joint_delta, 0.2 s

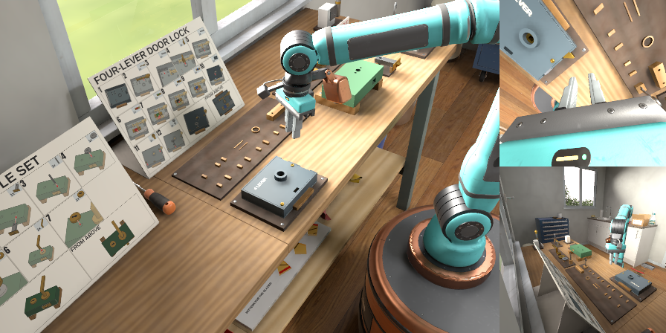R joints -44 -10 111 0 76 149, 420 348 955, 4 4 -100, 97 -25 3, 22. Camera -285 1117 1737, 57 -50 -65, -69 -72 -5

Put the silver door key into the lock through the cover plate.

R575486501505472335500
